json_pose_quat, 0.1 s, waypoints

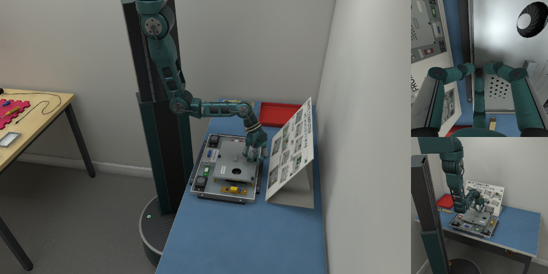R 286 317 70, 0 -1 -100, -86 -51 1, 20, tips 0 -19 152, 15 9 152, -16 9 152. Base. Camera 1258 -176 1043, -76 21 -62, 30 95 -5
{"arm": {"position": [0.286, 0.317, 0.070], "rotation": [0.006, 0.869, -0.495, 0.002], "gripper": 0.020, "thumb": [0.000, -0.019, 0.152], "index": [0.015, 0.009, 0.152], "middle": [-0.016, 0.009, 0.152]}, "base": [0.000, 0.000, 0.000]}

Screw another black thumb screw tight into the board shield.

{"arm": {"position": [0.285, 0.318, 0.071], "rotation": [0.000, 0.910, -0.414, 0.004], "gripper": 0.012, "thumb": [0.000, -0.014, 0.153], "index": [0.012, 0.007, 0.153], "middle": [-0.013, 0.007, 0.153]}}
